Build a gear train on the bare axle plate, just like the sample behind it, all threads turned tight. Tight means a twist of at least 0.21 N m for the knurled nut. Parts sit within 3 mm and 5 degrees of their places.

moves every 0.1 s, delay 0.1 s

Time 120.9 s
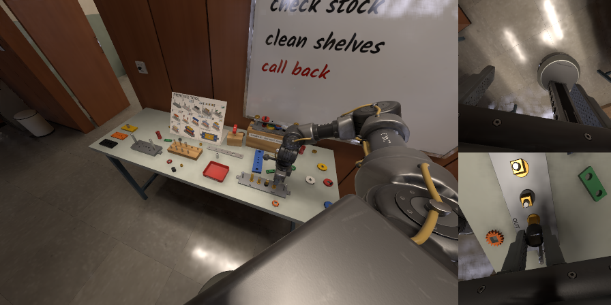C546 R560673357500600501534499594023e606566340 L356574264500600500588500548110e369493203 E472546

R500504500
hold
hold
R500500500
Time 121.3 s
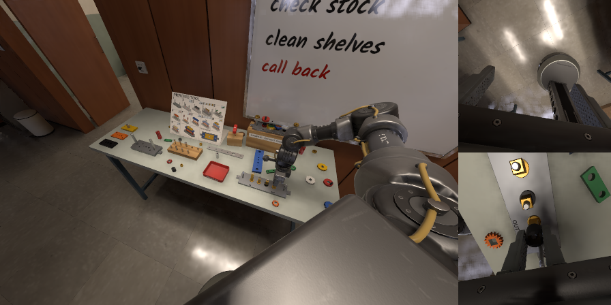C546 R560675357500600501534499594023e606567340 L356574264500600500588500548110e369493203 E472546

hold
R499501500
R500506500
R500513500
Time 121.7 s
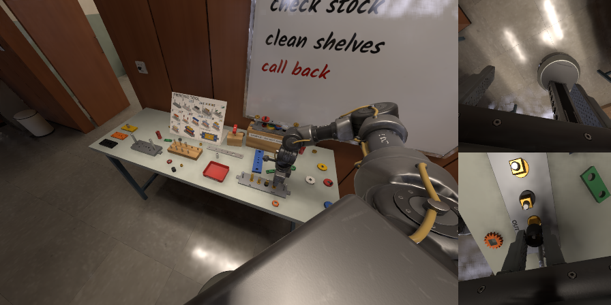C546 R560675357500600501534499594023e605567340 L356574264500600500588500548110e369493203 E472546

R500517499
R500517500
R500512500
R500508500
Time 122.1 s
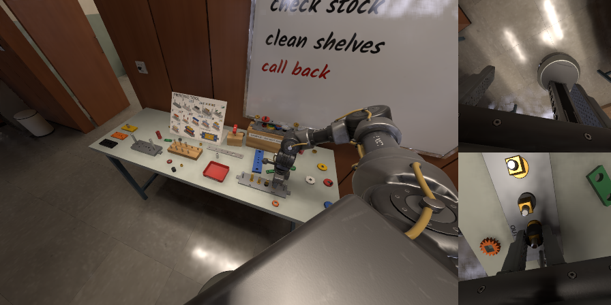C546 R560681357500600500534500594023e603571341 L356574264500600500588500548110e369493203 E472546

hold
hold
hold
hold
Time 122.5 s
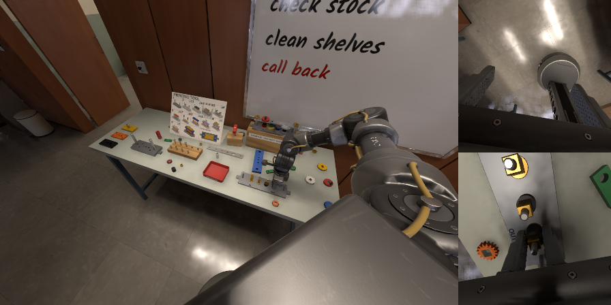C546 R560683357500600501534499594023e603572341 L356574264500600500588500548110e369493203 E472546

R501500500499500500510
hold
R500500500500500500500
hold
R500495499
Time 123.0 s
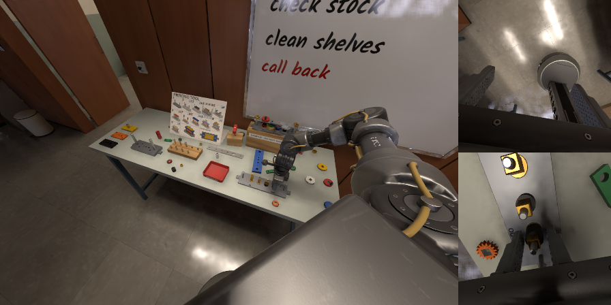C546 R560683357500600500534500594033e603572341 L356574264500600500588500548110e369493203 E472546

R500487500
R500475500
R500464500e510480497
R496461501500506500514e508480498
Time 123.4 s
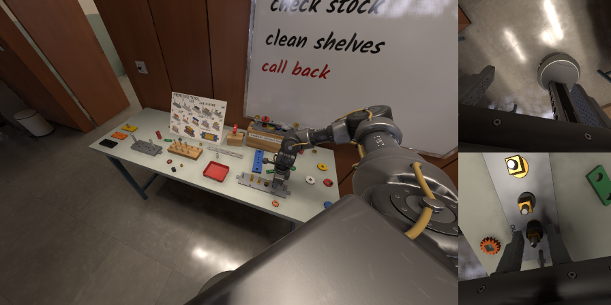C546 R560678357500600500534500594033e605569340 L356574264500600500588500548110e369493203 E472546

R490465503500517500500e500484502
R483476505499529500500e493491506
R478487507499537500500e485497510
R477497507499539500500e482502511
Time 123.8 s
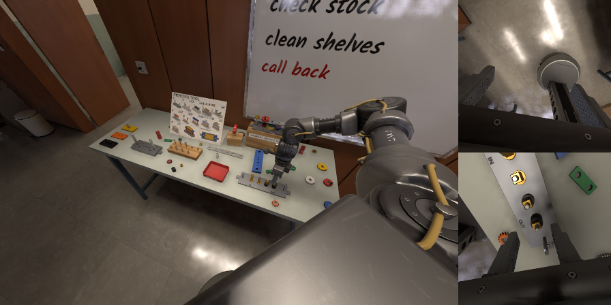C546 R556664358500600501553500585047e605563341 L356574264500600500588500548110e369493204 E472546

R478500507500539500500e480504511
R482501506500533500500
R487500504500525500500
R492500502500515500500
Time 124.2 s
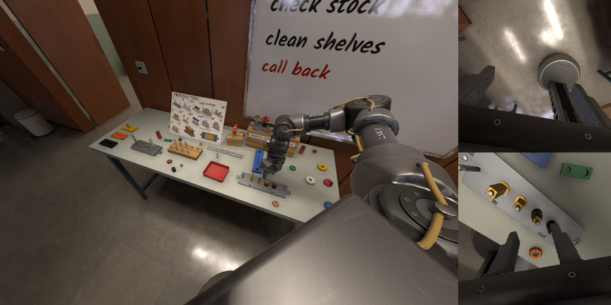C546 R548663361500600500588500547047e599564344 L356574264500600500588500548110e369493203 E472546

hold
hold
R500500500500500500500
hold
B501500501
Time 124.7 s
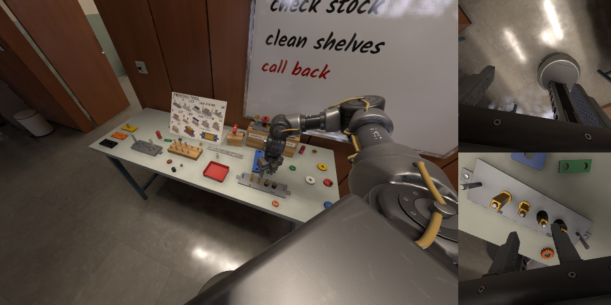C546 R546663361500600500594500535047e597565345 L356574264500600500588500548110e369493203 E472546

B505500507
B514500519
B525501533
R497501503 L496502502 B535501546
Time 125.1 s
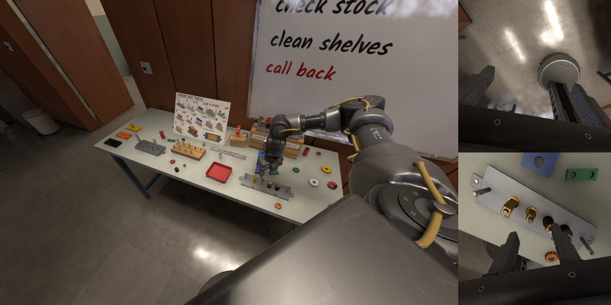C546 R545663362499600500594501535047e597565344 L356573265500600500588500548110e368493205 E472546

R495501504 B543502557
B550503566
R497500501 L497502500 B554504573
B558504577
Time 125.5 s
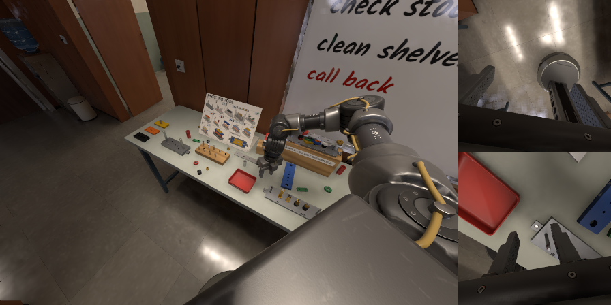C546 R545664361500600500594500535047e596565345 L356574264500600500588500548110e369493203 E472546

B560504577
R499499499 L499500499 B560504576
B557504575
B552504569
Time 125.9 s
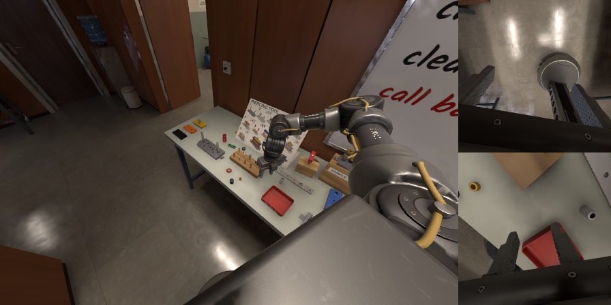C546 R545664361500600500594500535047e596565345 L356574264500600500588500548110e369493202 E472546

B546503559
B537502547
R503499497 B528502536
L504498498 B518501524
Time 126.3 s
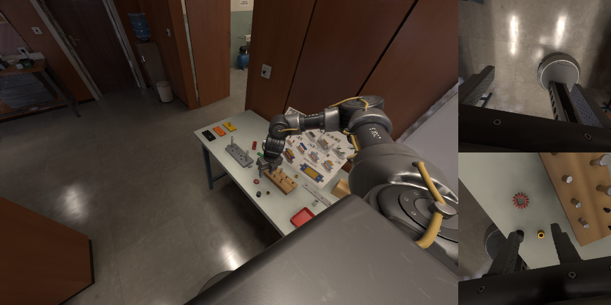C546 R546663361500600500594500535047e597565345 L356574264500600500588500548110e370493202 E472546

R504500498
R504499498 L504498500
hold
hold
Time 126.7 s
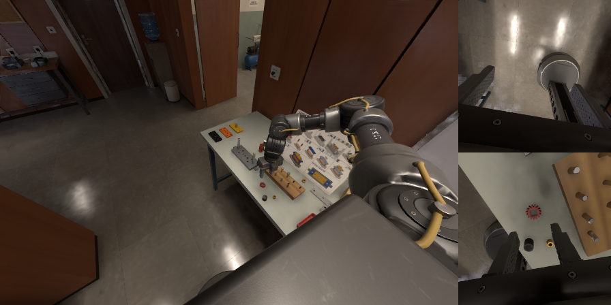C546 R546664361500600500594500535047e597565345 L357574264500600500588500548110e369493203 E472546

hold
hold
L498501501
hold
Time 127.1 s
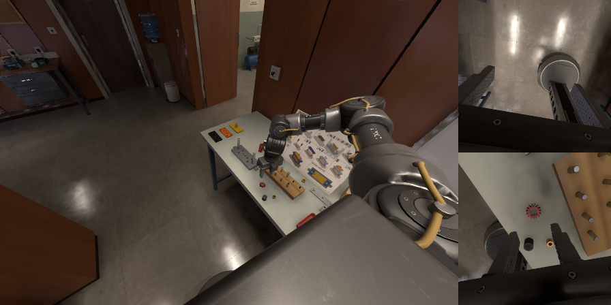C546 R546663361500600500594500535047e597565345 L357574264500600500588500548110e370493203 E472546

hold
R501510500
R499521501
R498530501
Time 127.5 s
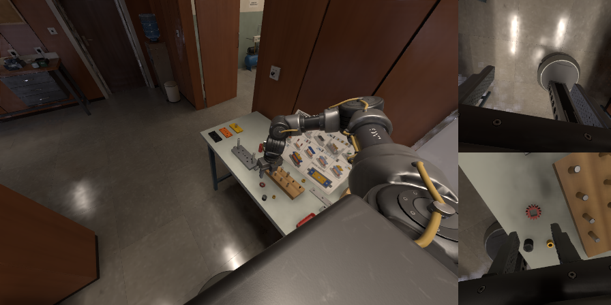C546 R546666362500600500594500535047e596565346 L356574265500600500588500548110e369493204 E472546

R498532502
R499534501500499500500
R500532500
R500526500
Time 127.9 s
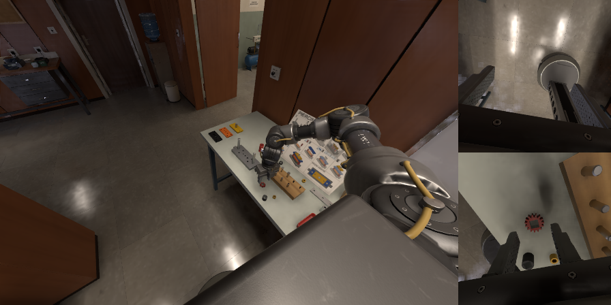C546 R545679362500600499593500536047e593572346 L356574264500600500588500548110e369493203 E472546

R500521500
R499515500
R499512500
hold
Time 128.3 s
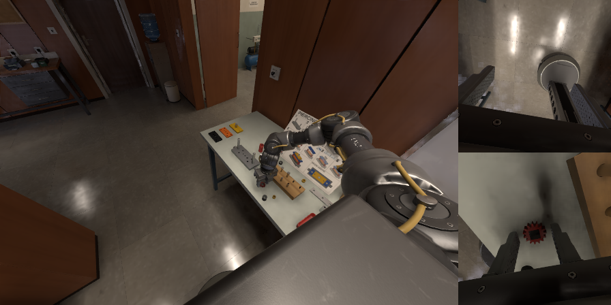C546 R545687362500600500593500536047e590578346 L356574264500600500588500548110e369493203 E472546

hold
hold
R501500500500500500476
hold
R500500500
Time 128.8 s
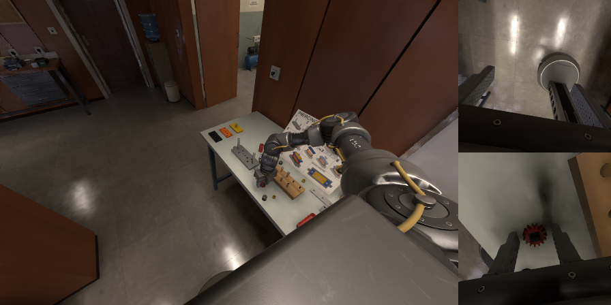C546 R545688362500600500593500536046e589579346 L356574264500600500588500548110e369493203 E472546

hold
R500498500
R500489499
R500478500
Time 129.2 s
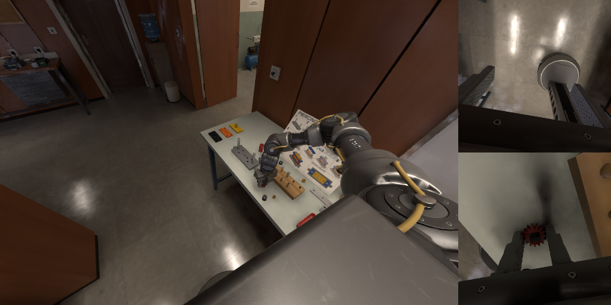C546 R545688362500600500593500536032e589579346 L356574264500600500588500548110e369493203 E472546

R500465500
R500456500500503500500e511473501
R500453499500512500500
R500456499500523500500
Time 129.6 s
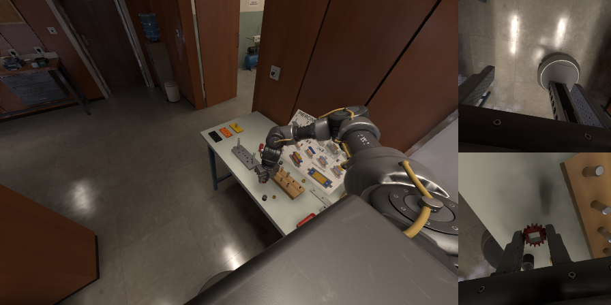C546 R545673362500600500594500533032e595569346 L356574264500600500588500548110e369493203 E472546

R500471499499534500500
R500487500499541500500
R500498501499544500500
R500500501500544500500
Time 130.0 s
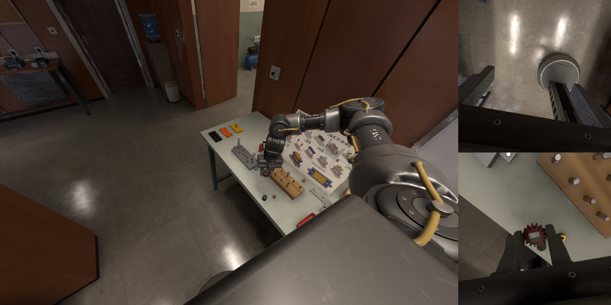C546 R545663362500600500600500494032e597566345 L356574265500600500588500548110e369493204 E472546

R500500500500541500500e500500500
R500500499500537500500
R500499499500530500500
R500500500500521500500
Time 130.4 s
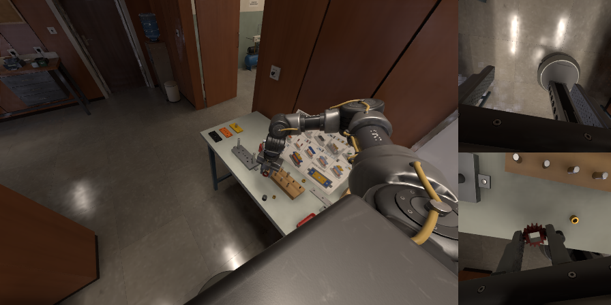C546 R545663362500600500581500441032e597567345 L356574264500600500588500548110e369493203 E472546

R500500500500511500500
hold
hold
R500500500500500500500
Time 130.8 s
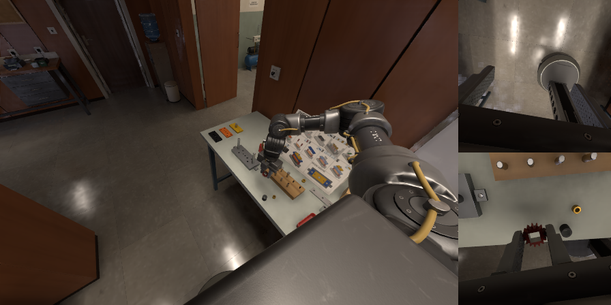C546 R545663362500600500568500426032e597567345 L356574264500600500588500548110e369493203 E472546

hold
B498500497
B491500488
B481500475
R504499498 L503498499 B470501464
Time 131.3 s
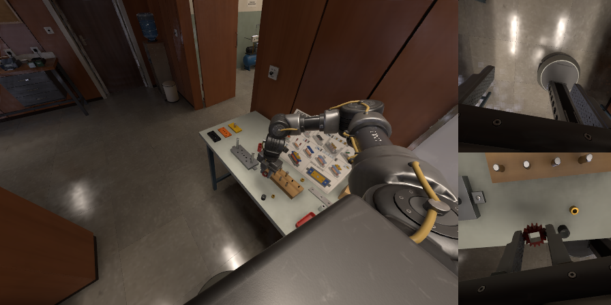C546 R545663362500600500568500426032e598567344 L357574264500600500588500548110e370493203 E472546

B461501456
L505497496 B453502447
B447502437
R500499498 L500500498 B444503431
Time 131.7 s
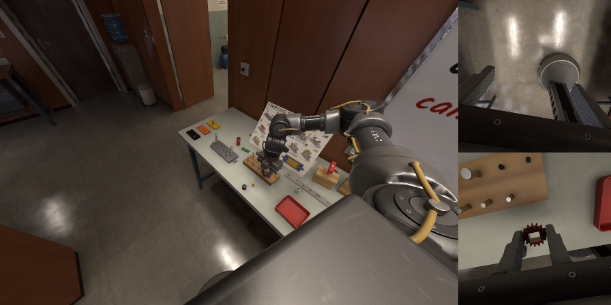C546 R545663361500600500567500426032e597567344 L356574265500600500588500548110e369492203 E472546

B441503426
R501500499500501500500 B441503424
R501499499 B443503427
B447503430
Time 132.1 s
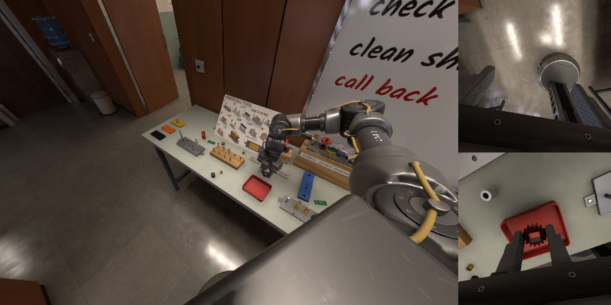C546 R546663362500600500567500426032e598567344 L357574265500600500588500548110e369492204 E472546

B452502437
B460501447
B468501457
R497501502 B477500468
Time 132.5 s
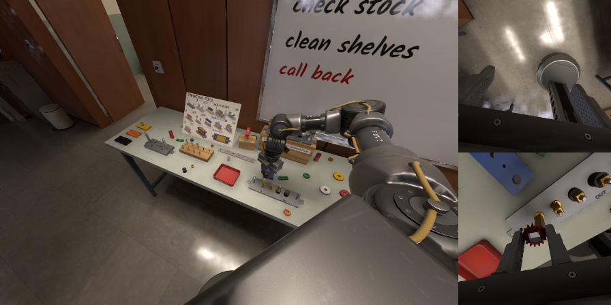C546 R545663362499600501567501426032e597567345 L356573265500600500588500548110e368493205 E472546

R497501502 B487500483
L498501501
R497500502499499499500
hold
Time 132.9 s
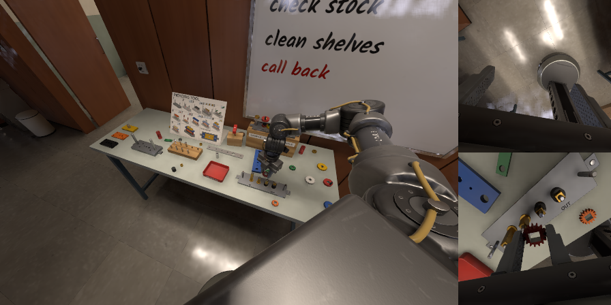C546 R545663362499600501567501426032e596567345 L356574265500600500588500548110e368493204 E472546

hold
R501500499 L501499499
hold
hold
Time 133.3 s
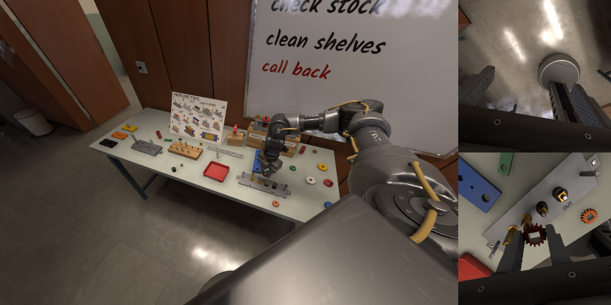C546 R545663362500600500567499426032e597567345 L357574265500600500588500548110e370493203 E472546

hold
hold
hold
hold
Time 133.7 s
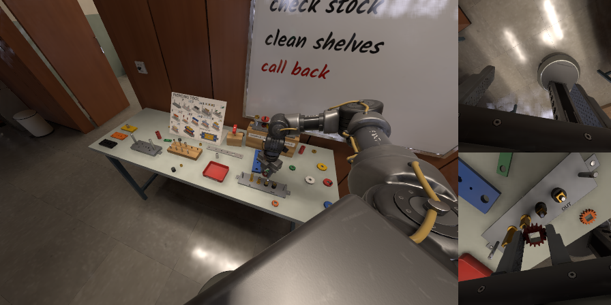C546 R545663362500600500567500426032e597567345 L356574265500600500588500548110e369493203 E472546

R496500502500508500500
R490500504500518500500
R482500507500528500500
R476501509500535500500
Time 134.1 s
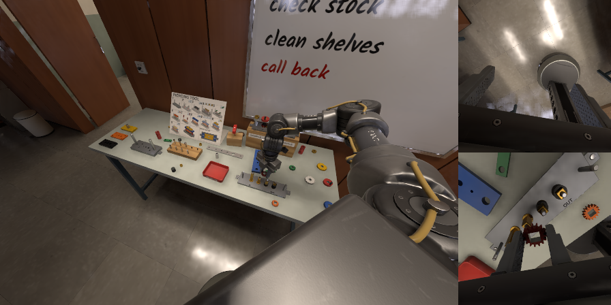C546 R543663363500600500559500419032e595568346 L356574265500600500588500548110e369493204 E472546

R473501510500540500500
R473501511501542500500
R475500511501541500500
R478501509501538500500e477503507
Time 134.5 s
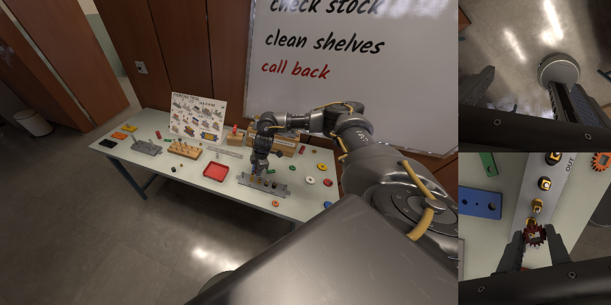C546 R534663366500600500511500401032e586571349 L356574265500600500588500548110e370493203 E472546

R482501507500529500500e482496506
R487500505500520500500e486494505
R493499503500511500500e492496503
Re498498501
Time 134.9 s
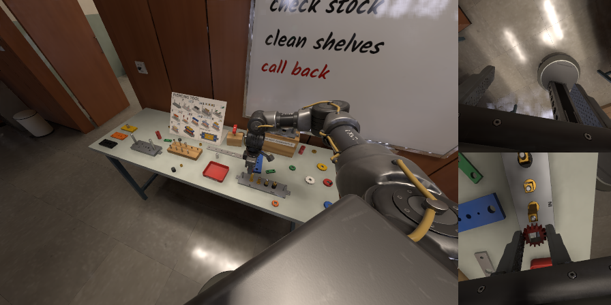C546 R526664369500600500469500405032e578571351 L356574265500600500588500548110e369493203 E472546

hold
hold
hold
R508503497
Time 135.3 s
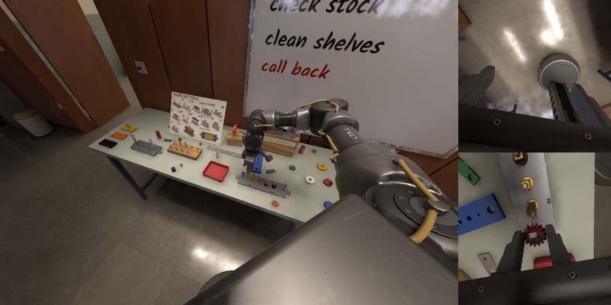C546 R525663370500600500465500406032e577570351 L356574265500600500588500548110e369492204 E472546

R515506494500501500500
R515510494
R509511497
R503510499
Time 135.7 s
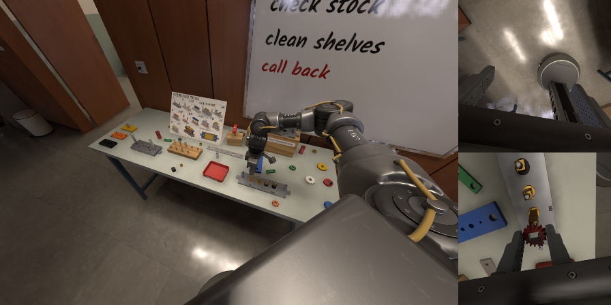C546 R530666368500600500465500406032e582572350 L356574265500600500588500548110e369492204 E472546

R500507500
R499506500
R499505499
R500503499
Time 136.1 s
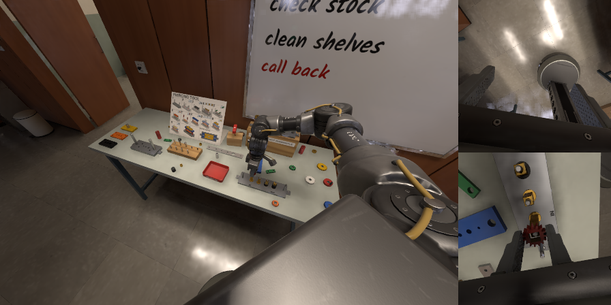C546 R530669368500600500465500406032e582573350 L356574265500600500588500548110e370492203 E472546

hold
hold
hold
hold
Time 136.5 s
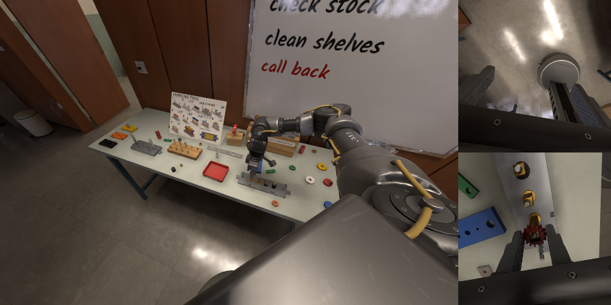C546 R530670368500600500465500406032e581573350 L356574265500600500588500548110e369492203 E472546

R500508500
R500516500
R500521500
R500521500
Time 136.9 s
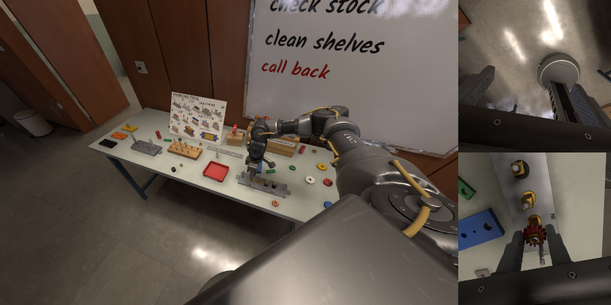C546 R530674368500600500465500406032e581575350 L356574265500600500588500548110e369492204 E472546

R500521501
R500520500
R500515500
R501510499
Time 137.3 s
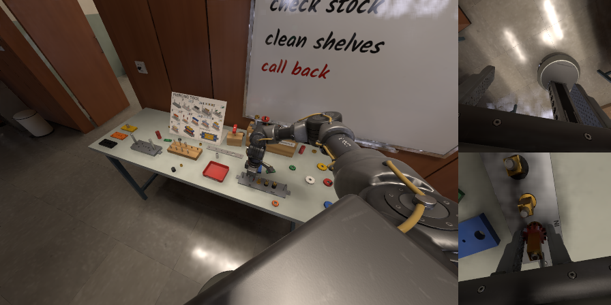C546 R530682368500600500465500406032e578580349 L356574265500600500588500548110e369492203 E472546

R500505500
hold
hold
hold
R501500500500500500510
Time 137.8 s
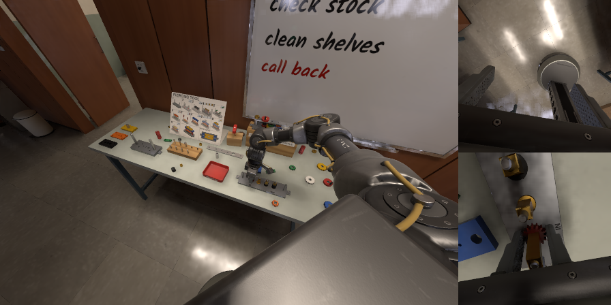C546 R530684368500600500465500406032e578582349 L356574265500600500588500548110e369492204 E472546

hold
hold
hold
R500494500
R500484500
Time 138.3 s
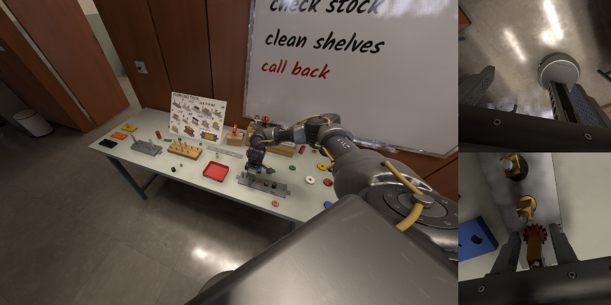C546 R530684368500600500465500406042e578582349 L356574265500600500588500548110e369492203 E472546

R499470500e507480503
R499457500e509473504
R499447499e512469503
R501443499e511464503
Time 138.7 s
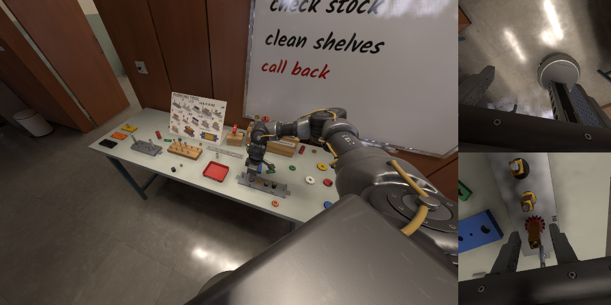C546 R530673368500600501465500406042e580575349 L356574265500600500588500548110e369493203 E472546

R503442501499498500500e509454503
R509444504499495500500e509449502
R521454510499490500528e516456496 Le500500500
R536470517500483500500e525472490
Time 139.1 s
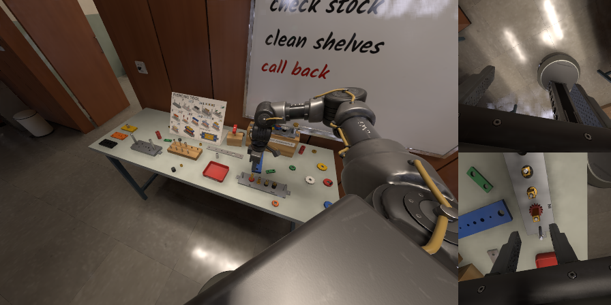C546 R532651368500600500467500405042e585559351 L356574265500600500588500548110e369493204 E472546

R548485522500478499500e529485488
R553495524500475499500
R554499525500474500500
R554502524500474500500
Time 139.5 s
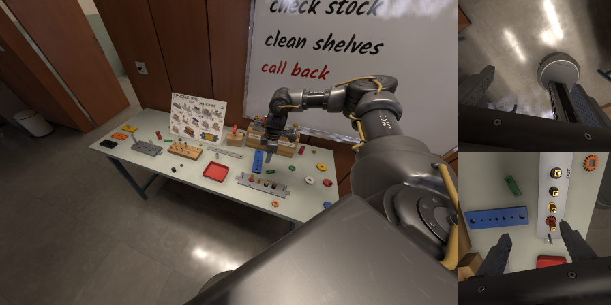C546 R548644377500600500494500400070e595552346 L356575265500600500588500548110e369493204 E472546

R552499525500474500500
R552499525500474499500
R552500524501475499500
R550500523501476499500
